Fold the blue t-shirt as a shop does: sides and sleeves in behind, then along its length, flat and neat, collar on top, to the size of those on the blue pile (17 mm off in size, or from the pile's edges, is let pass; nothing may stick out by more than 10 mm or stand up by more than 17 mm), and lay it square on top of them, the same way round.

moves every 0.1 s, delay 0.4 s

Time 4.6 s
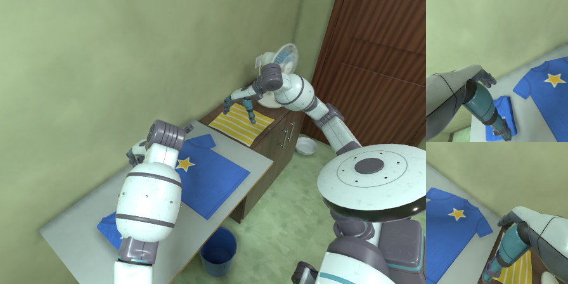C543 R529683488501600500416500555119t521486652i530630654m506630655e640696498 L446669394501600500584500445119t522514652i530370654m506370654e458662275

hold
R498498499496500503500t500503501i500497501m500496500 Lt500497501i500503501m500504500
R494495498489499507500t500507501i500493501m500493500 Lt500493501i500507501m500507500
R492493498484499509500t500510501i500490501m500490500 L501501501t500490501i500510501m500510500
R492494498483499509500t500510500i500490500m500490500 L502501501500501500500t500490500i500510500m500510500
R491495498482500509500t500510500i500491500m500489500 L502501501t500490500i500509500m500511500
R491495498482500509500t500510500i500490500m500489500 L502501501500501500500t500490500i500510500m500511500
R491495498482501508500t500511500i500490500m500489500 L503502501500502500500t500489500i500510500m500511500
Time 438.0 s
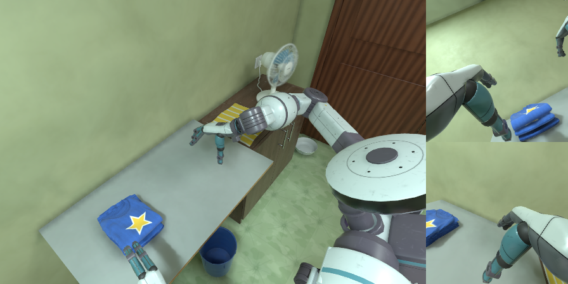C543 R492688435471595493422481560119t521486652i530628654m505630655e613672496 L445699325447549570534587464119t521514652i530372654m505370655e532673179

hold
hold
hold
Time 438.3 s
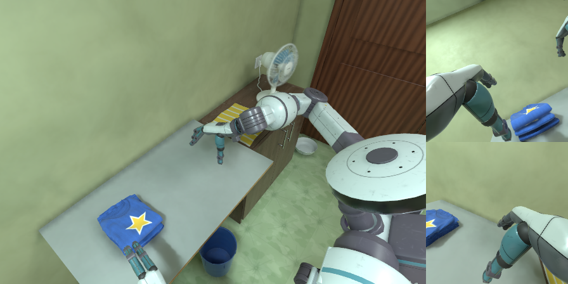C543 R492688435471595493422481560119t521486652i530628654m505630655e613672496 L445699325447549570534587464119t521514652i530372654m505370655e532673179

done
